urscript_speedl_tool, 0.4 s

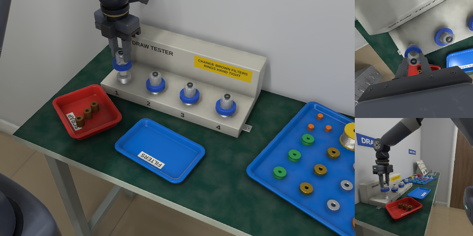R -149 601 832, 0 100 1, 83 1 -55, 30. Base. Camera 722, 0 71 70, 100 0 0

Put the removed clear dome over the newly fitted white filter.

speedl(in_tool([0.001, 0.000, 0.070, 0.00, 0.00, 0.00]), a=5)
rq_move(191)
set_base([0.000, 0.000, 0.000])
